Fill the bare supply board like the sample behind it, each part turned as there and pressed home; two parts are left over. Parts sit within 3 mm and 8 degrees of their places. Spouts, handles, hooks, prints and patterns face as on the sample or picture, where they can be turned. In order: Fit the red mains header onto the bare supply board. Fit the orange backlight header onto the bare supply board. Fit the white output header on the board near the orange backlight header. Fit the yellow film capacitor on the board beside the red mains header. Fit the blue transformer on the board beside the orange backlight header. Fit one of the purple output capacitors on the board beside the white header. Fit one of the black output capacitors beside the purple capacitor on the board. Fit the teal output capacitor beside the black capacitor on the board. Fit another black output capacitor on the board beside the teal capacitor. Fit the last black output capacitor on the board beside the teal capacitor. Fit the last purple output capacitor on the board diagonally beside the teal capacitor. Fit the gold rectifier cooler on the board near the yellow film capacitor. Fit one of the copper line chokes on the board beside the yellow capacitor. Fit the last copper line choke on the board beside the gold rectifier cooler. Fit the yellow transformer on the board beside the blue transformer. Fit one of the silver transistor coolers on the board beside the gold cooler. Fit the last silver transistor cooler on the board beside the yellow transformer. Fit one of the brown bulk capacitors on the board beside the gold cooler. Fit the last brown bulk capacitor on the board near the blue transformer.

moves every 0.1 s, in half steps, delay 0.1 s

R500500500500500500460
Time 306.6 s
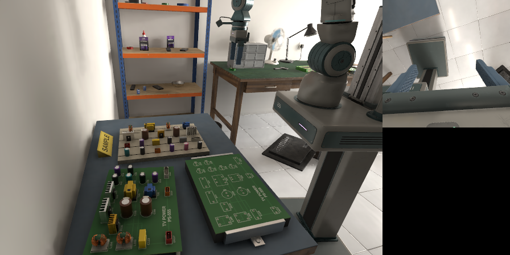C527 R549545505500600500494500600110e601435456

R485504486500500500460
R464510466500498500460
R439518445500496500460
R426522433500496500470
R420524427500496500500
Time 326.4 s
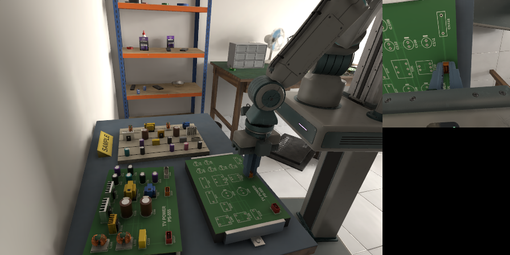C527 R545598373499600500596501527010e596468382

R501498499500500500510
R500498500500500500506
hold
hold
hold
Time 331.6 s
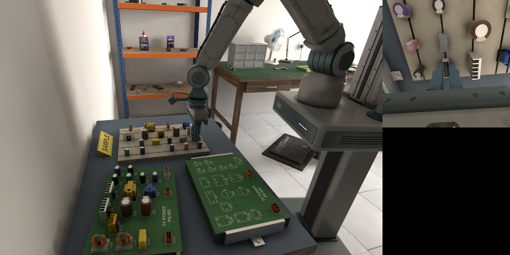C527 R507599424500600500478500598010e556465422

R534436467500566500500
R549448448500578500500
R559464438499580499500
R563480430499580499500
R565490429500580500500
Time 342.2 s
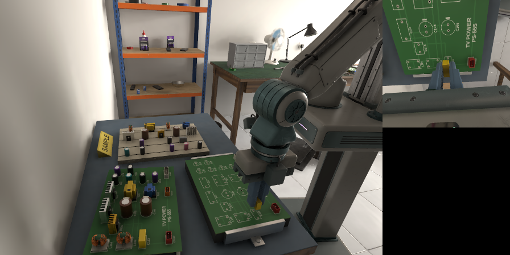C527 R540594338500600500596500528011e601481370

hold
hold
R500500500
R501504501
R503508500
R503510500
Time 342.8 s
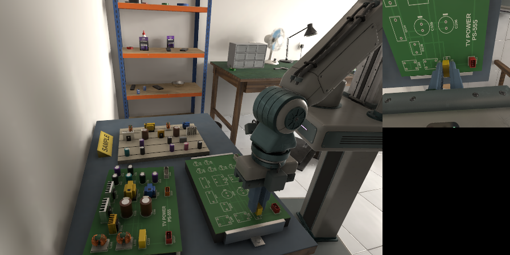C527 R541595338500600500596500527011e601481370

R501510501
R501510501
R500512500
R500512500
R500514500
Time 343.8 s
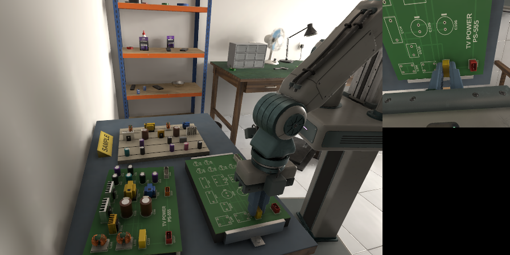C527 R541598339500600500596500527011e600482370

hold
hold
hold
R500498497
hold
hold
R500500500500500500500
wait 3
R500500500500500500510
R500500500500500500506
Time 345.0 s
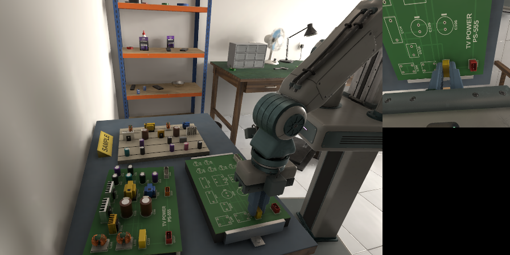C527 R541598339500600500596500527011e600482370

hold
hold
R500490500
R500464500
R497446509499494501500
R488448533499480501500
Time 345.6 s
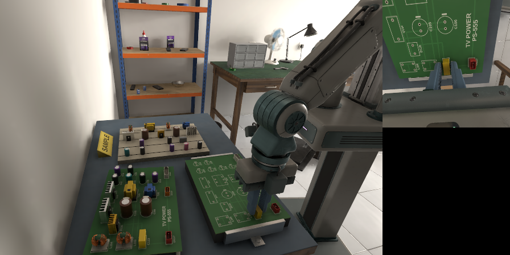C527 R541593338500600500596500527017e601478372

R475464562500468500520
R464482587501462499500
R460494603500460500500
R458500609500460500500
R456500610500460500500
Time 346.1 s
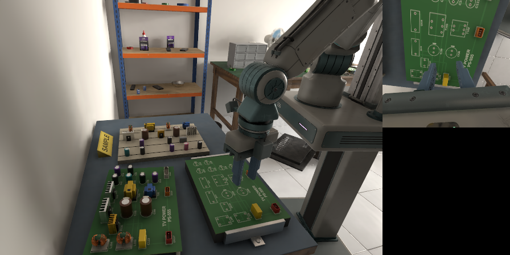C527 R533587358499600499584501555037e592467384

R458500609500460500500e450476549
R458500609500460500500
R458500609501460501500
R458500609501460501500
R459500610501460499500
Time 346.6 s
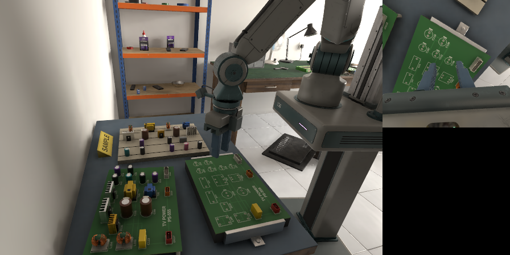C527 R522587386499600499559501581037e578462398

R458498609501460499500
R458500609500460500500
R458500609500460500500
R458500609500460500500
R458500609500460500500
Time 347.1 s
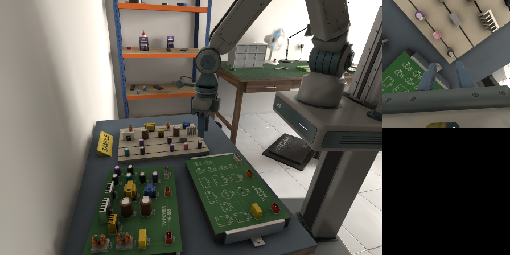C527 R510587414500600499527501596037e565460416

R458500609500460500500
R459504607501460501500
R458514606501460501500e459518563
R463526594500462500500e456526558
R475542567500464500500
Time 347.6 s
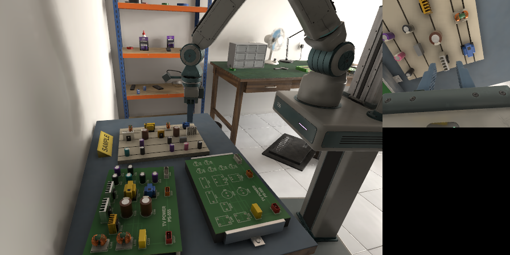C527 R499589442500600500491500600037e554464434

R485542536500472500500
R493526513
hold
hold
hold
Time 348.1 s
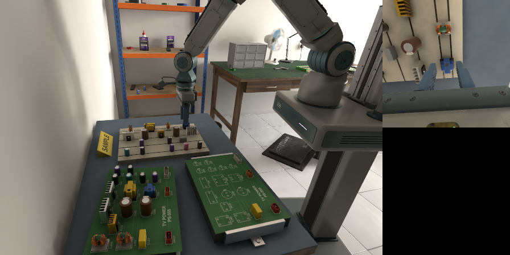C527 R496596449501600499475501597037e549468438

hold
R506502503
R510506504
R507516504
R501524501
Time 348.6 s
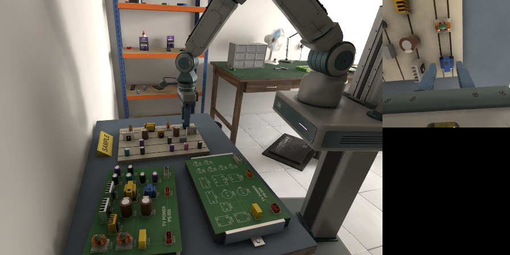C527 R498597449500600499475501597037e549468438

R500524500
R500520500
hold
R500504500500500500463
hold
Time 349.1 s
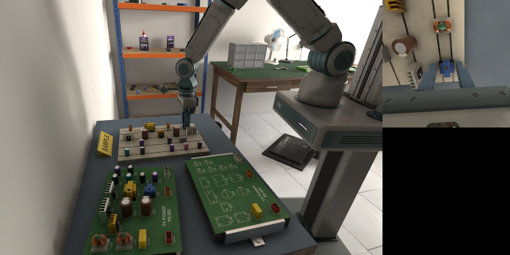C527 R497601449500600499475501597035e547470439

hold
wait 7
R500496500500498500500
R500474500500494500500
R503448497500488500500
R513432471501472501500
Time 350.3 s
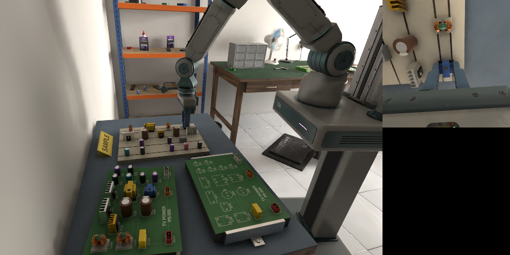C527 R497598449501600499473501596025e550467439

R527434443501456501500
R537450417500448500500
R543468408500448500500
R544484404501448499500
R544492401500448500500
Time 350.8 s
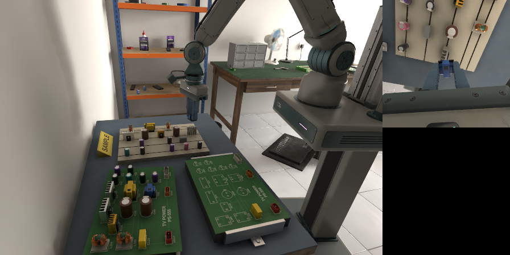C527 R506585432500600500437500578025e561457432

R544498401500448500500
R544498401500448500500
R544500401500448500500
R544500401500448500500e523498458
R544500401499448499500
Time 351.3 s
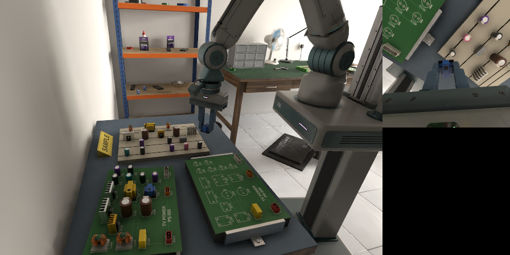C527 R518584406500600500409500540025e568455423

R545500400499448499500
R545500403500450500500
R545504403500448500500
R543514403499448501500
R537528411499452501500
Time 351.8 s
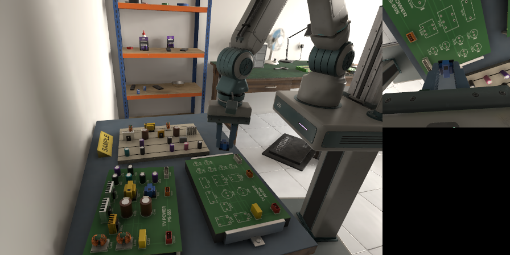C527 R530585380500600500400500494025e571456413

R527542440500466500500
R515546467500482500500
R504532490
R501512499
R501500501500500500500
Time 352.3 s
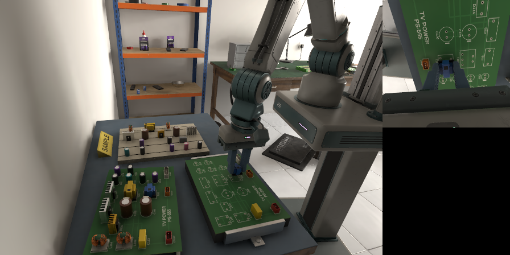C527 R535594369500600500404500473025e569462406

hold
R500500500
R500504500
R500508497
R500510497499500499500
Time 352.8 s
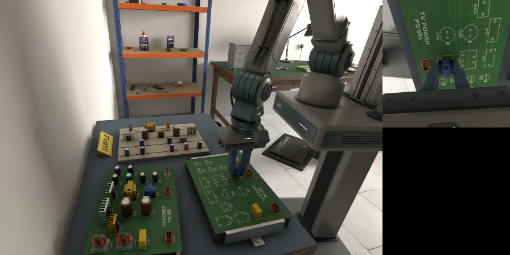C527 R535595369500600500404500473025e569463406

R500512500
R500510500
R500510500
R500512500
R501512501
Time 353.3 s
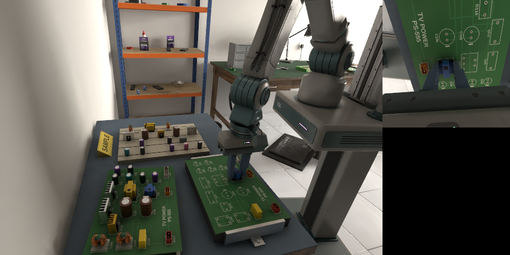C527 R535597369500600499404500473025e567464405

R501516501
R500522500
R500526500
R499500499
hold
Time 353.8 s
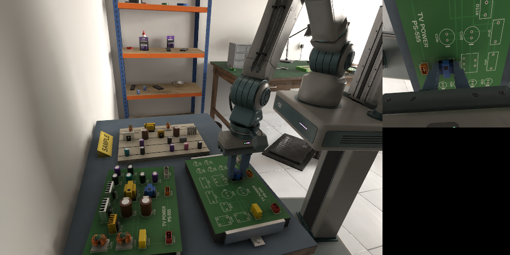C527 R535597369500600499404500473025e567465405

R500500500
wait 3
R500498500
hold
hold
R500498500500500500510
R500498500500500500506
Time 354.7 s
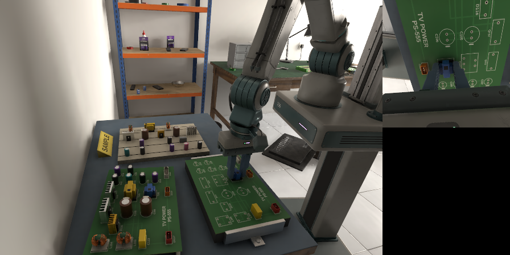C527 R535597369500600499404500473025e567464405

hold
hold
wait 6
R501484501
R500458503
R481446512500514500500
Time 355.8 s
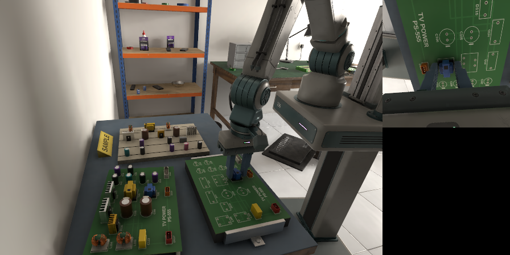C527 R535595369500600500404500473031e569462407

R450456530500540500500
R421474546500556500496
R404490555501558499500
R400498559501556499500
R397500559500556500500
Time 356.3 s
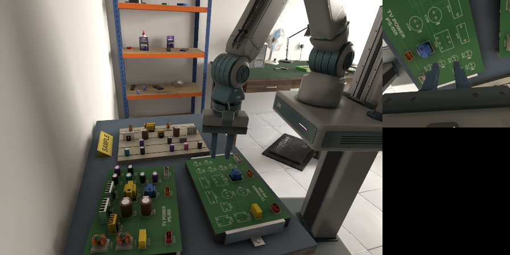C527 R518587378501600500401501511027e564462413

R400500559500556500500
R400498559500556500500
R400500559500554500500
R400500559501554501500
R400500559501554501500
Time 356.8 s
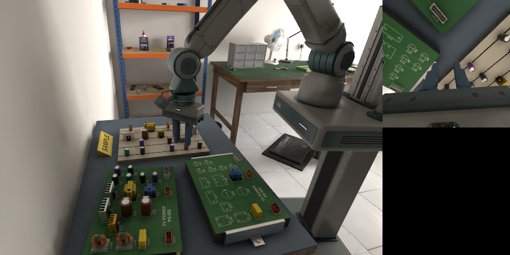C527 R492587393501600500418501558027e553472417

R400500557499556501500e455554510
R400506557499556501500
R401516558500554500500
R416528550500552500500
R442542536501548501500
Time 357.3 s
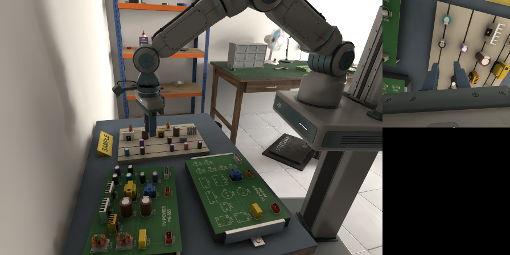C527 R466589408501600500456501590027e540489421

R468538516500534503500
R487520505499516501500
hold
hold
hold
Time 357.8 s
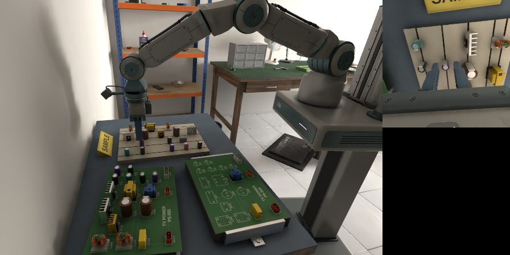C527 R459595411500600499475501597027e537496422

R500500500
hold
R506502500
R511508497
R508516497
R504526498
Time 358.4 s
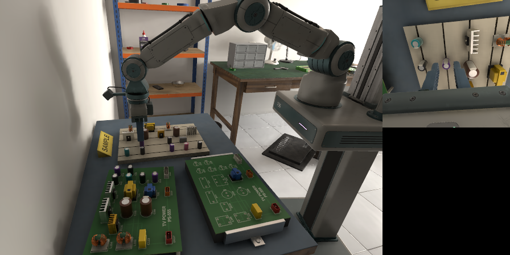C527 R461596411500600499475501597027e537495421

R500528500
R500522500
R500512500
R501506501500500500473
hold
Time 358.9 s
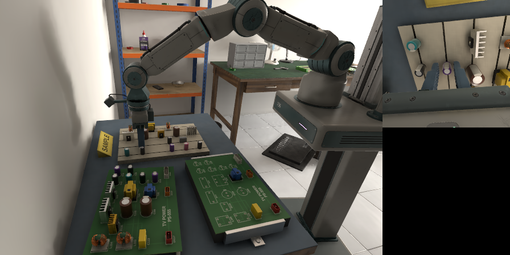C527 R461601411500600499475501597021e536498421

hold
hold
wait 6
R500494500
R500470500500506500500
R506446497500516500500
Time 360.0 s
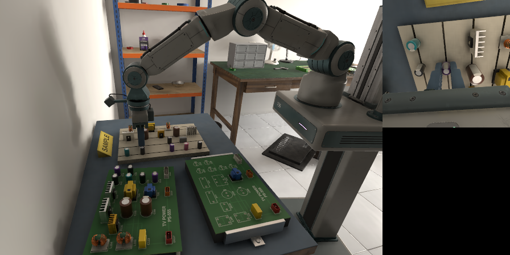C527 R461599411500600499476501597014e537497421

R532432486500532500500
R564436473500548500500
R587450464500556500500
R596468459501558499500
R601484458501556499500
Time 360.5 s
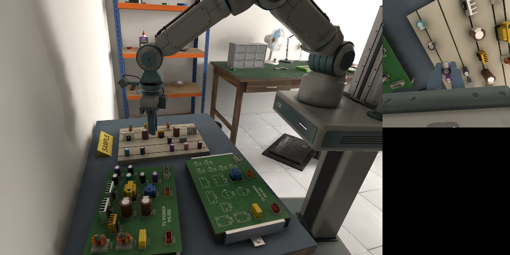C527 R477585404500600499517501599014e550478413

R604494458501556499500e571450449
R604498458500558500500e569458450
R604500458499558499500e570462456
R602500459500556497500
R602500459501556499500
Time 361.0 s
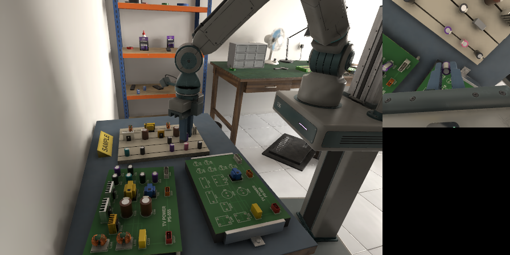C527 R504584394500600499564500577014e568466402

R602500456500558500500
R604504458500558500500
R601514458500558497500
R592526461500554497500
R564542473500538500500
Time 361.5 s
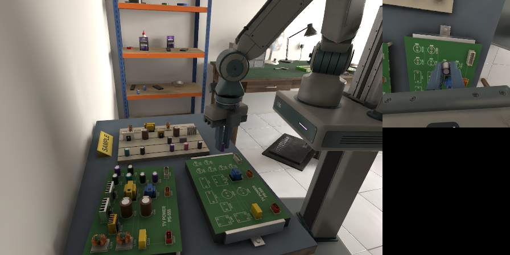C527 R530587383501600500593500536014e586461393

R532550486500522500500
R510536495
hold
hold
hold
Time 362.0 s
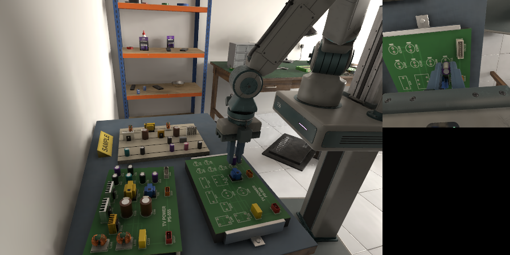C527 R535594381500600500596500527014e586464390

hold
R499504501
R497508503
R497510503
R499510501500500503500
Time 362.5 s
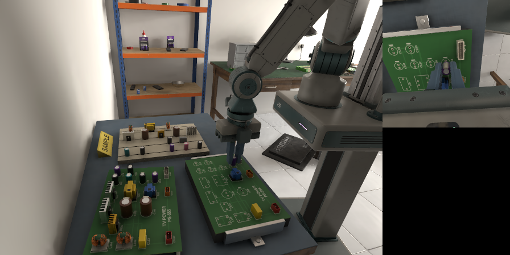C527 R534595382501600500596500527014e585465389

R500510500
R500510500
R500512500
R500512500
R500514500
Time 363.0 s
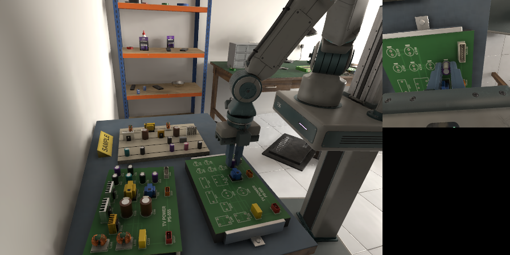C527 R534597382499600500596501527014e584466389

R499500499
hold
hold
R500500500
hold
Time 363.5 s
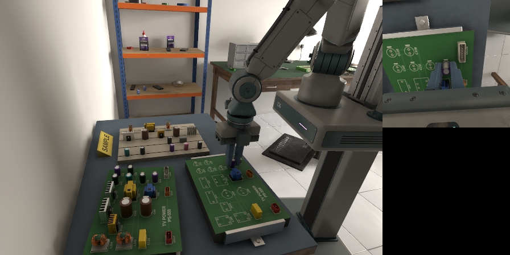C527 R534597382499600500596501526014e584466389

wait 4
R500498500
hold
hold
R500498500500500500510
R500498500500500500507
hold
hold
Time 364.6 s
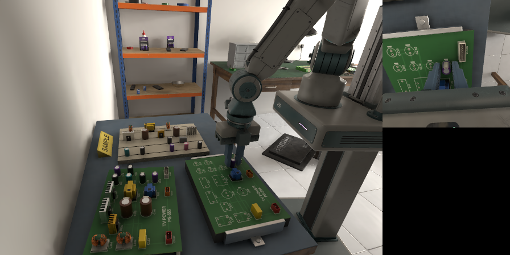C527 R534597382499600500596501527021e584466389

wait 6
R500486500
R500458500
R486446512500482500500
R457454531500452500500
R426474552500430500505
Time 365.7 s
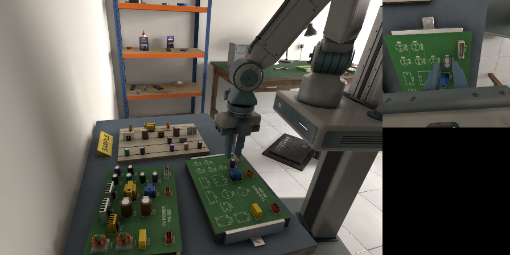C527 R531588384499600500591501541021e585461394

R410488563500424500500
R406496568500426500500
R403500568500428500500
R403500568500426500500
R403500568501426501500
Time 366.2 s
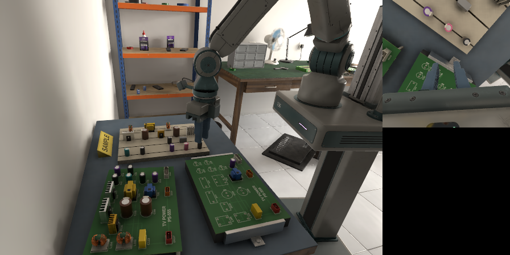C527 R506587401500600499546501589026e566464408

R404506569501426501500
R406518568500428500500
R419532556500430500500
R443544540500436500500
R469538521499454501500
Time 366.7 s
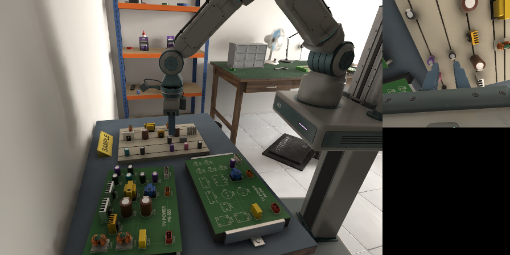C527 R484593415501600500484500599026e549474422

R487520507499478501500
hold
hold
hold
R507502504
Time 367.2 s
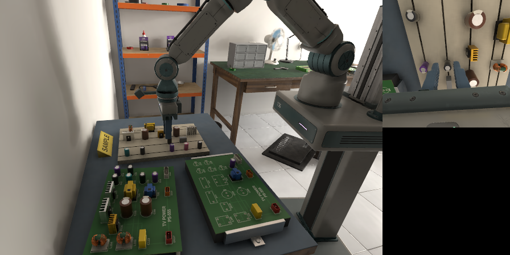C527 R483595416500600499475501597026e547476424

R513506504
R509516503e498506490
R503524500e494514489
R500526500e491516495
R501520501e493512499
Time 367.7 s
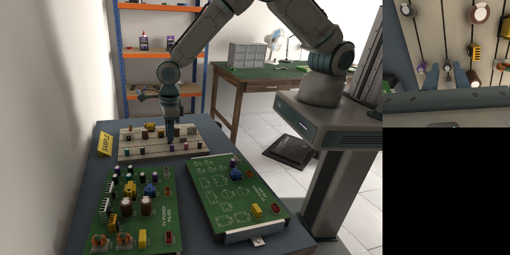C527 R484600417500600499475501597026e546478423

R501512501e496506499
R500506500500500500474e497504500
hold
hold
hold
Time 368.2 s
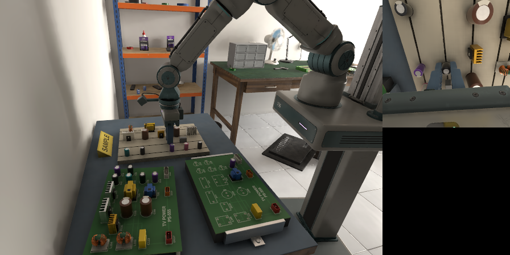C527 R484601417500600499475501597014e545479423

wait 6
R500494500500498500500
R500470500500490500500
R506446497500480500500
R528432477501456501500
R552434453503434500500
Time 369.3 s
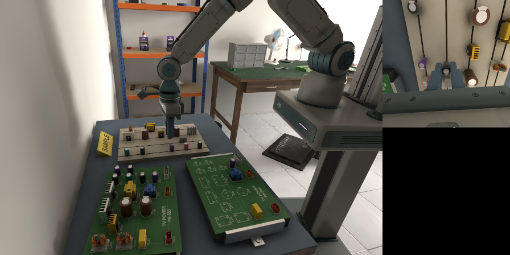C527 R486592415500600499460501591014e549472424

R569450436501422499500
R577470430501420499500
R580486427500420500500
R583492424500420500500
R583498424500420500500
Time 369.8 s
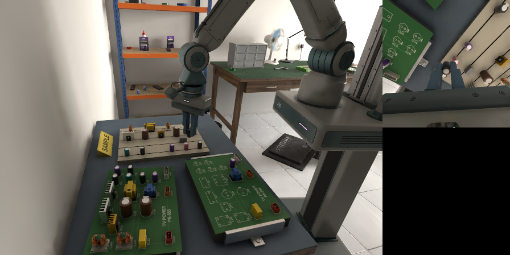C527 R507584398500600500409500542014e561460422

R581502426500422500500
R580512427500422500500
R573524432500426500500
R551542452500446500500
R525552477500470500500
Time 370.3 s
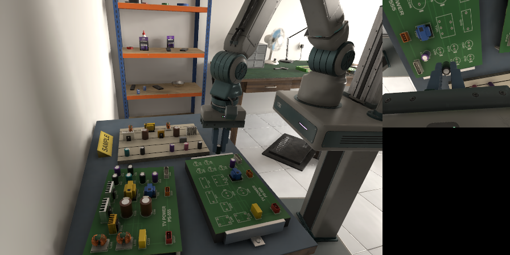C527 R526589380499600500402499479014e565459416

R507536493499488499500
R501514499
R501500501500500500500
hold
hold
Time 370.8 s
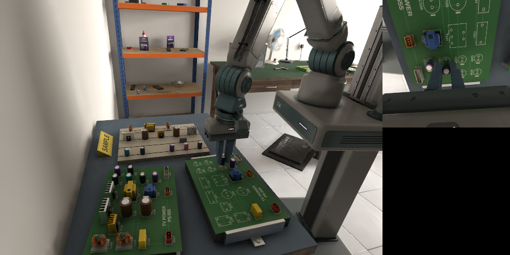C527 R527594380500600500404500473014e563462415

R501504499
R501508496
R501510496
R500510500
R499512501
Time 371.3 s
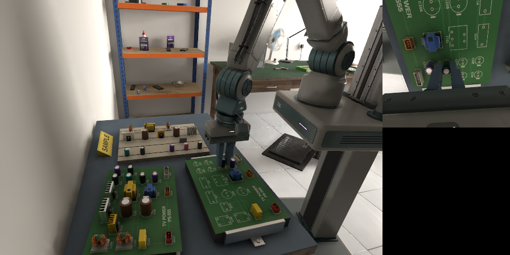C527 R527596379500600500404500473014e562463414

R500512500
R500512500
R501512501501500499500
R500514500
R500520500
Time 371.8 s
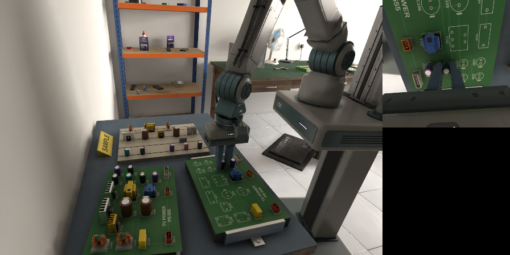C527 R527597379500600500404500473014e561465413

R500500500500500500500
R500500500
hold
hold
hold
